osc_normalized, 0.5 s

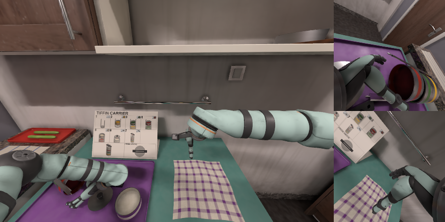R 526 -72 246, 0 0 -100, 100 0 0, 81, tips 13 -10 103, 18 89 104, 3 90 105. L 459 413 64, 41 89 -19, 82 -27 50, 81, tips 13 25 95, 18 -103 96, 4 -104 97. Base. Camera 171 4 578, 90 4 -43, 4 -100 -1

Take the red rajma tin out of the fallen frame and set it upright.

[0.000, 0.000, 0.000, 0.000, 0.000, 0.000, -1.00, 0.000, 0.000, 0.000, 0.000, 0.000, 0.000, 0.000, 0.000, 0.000, 0.043, 0.099, -0.021, 0.014, 0.002, 0.013, -1.00, 0.000, 0.000, 0.000, 0.000, 0.000, 0.000, 0.000, 0.000, 0.000, 0.000, 0.000, 0.000]
